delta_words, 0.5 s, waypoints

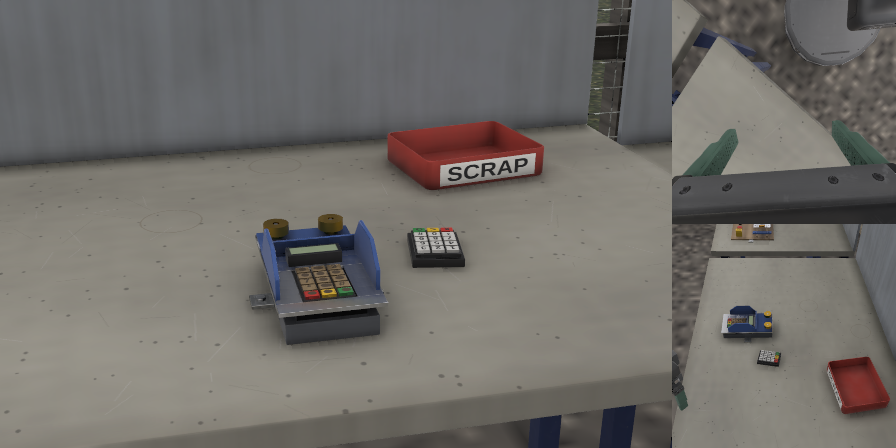R 358 251 658, 0 100 0, -53 0 -85, 110. Base. Camera 390, -1 38 93, 100 1 0

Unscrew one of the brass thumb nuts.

R right 2 near 2 B522493470
